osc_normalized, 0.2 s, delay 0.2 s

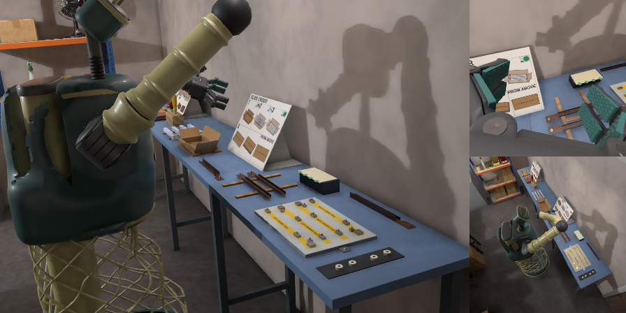R 490 180 341, 91 3 -41, -13 -93 -35, 110. Base. Camera 271 -1576 619, 13 95 -28, 99 -15 -7

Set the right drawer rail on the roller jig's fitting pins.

[-0.041, 0.134, -0.201, -0.107, 0.134, 0.445, 0.21, 0.000, 0.000, 0.000]
